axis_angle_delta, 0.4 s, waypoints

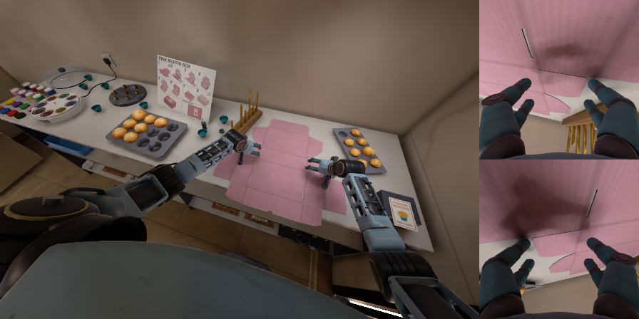R 629 -212 33, 51 17 -84, 1 98 20, 82, tips 17 -50 131, 19 49 131, -19 49 131, -19 -49 131. L 633 132 34, 51 -18 -84, 1 98 -21, 82, tips 18 50 131, 19 -49 131, -19 -49 131, -19 49 131. Base. Head 18 55. Camera 123 22 693, 54 18 -82, 31 -95 0

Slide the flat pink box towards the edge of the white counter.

right position: -4.8 1.1 -0.5; rotation: 0.07 0.97 0.22 10.5; gripper: 8.1; thumb: 0.2 0.2 0.0; index: 0.0 0.1 0.0; middle: 0.0 0.0 0.0; ring: 0.0 -0.1 0.0
left position: -4.7 0.7 -0.4; rotation: -0.01 0.98 -0.20 10.3; gripper: 8.2; thumb: 0.2 -0.1 0.0; index: 0.0 -0.1 0.0; middle: 0.0 -0.1 0.0; ring: 0.0 0.1 0.0
base: 0.0 0.0 0.0
